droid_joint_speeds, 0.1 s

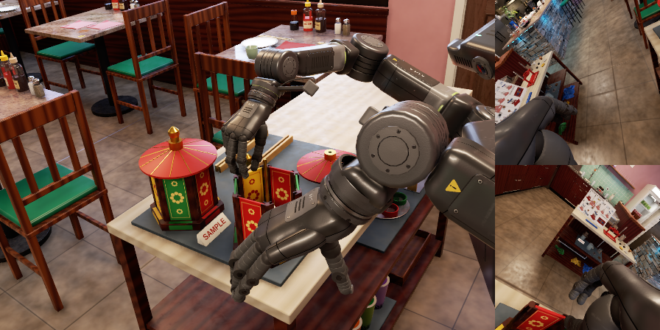R joints 124 34 -94 88 116 -56 -6, 547 -37 243, 7 13 -99, 50 85 15, 22, tips 15 28 124, 23 65 126, 6 65 125, -10 40 63, -22 40 56. L joints 14 120 29 101 114 -79 25, 410 381 345, 0 0 -100, -100 0 0, 96, tips 15 12 123, 21 -106 124, 4 -106 125, -13 -107 122, -28 -104 102. Torso joints 194. Base. Camera 360 788 748, 19 -84 -51, -98 -18 -8

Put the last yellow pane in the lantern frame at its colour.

[0.09, 0.44, -0.08, 0.16, -0.25, -0.11, 0.34, 0.77, 0.000, 0.000, 0.000, 0.000, 0.000, 0.000, 0.000, 0.000, 0.000, -0.002, -0.009, 0.009, 0.000, 0.000, 0.000, -0.01, 0.01, 0.00, 0.00, 0.00, 0.00, 0.00, 0.00, 0.000, 0.000, 0.000, 0.000, 0.000, 0.000, 0.000, 0.000, 0.000, 0.000, 0.000, 0.000, 0.000, 0.000, 0.000, 0.000, 0.000, 0.000, 0.00]
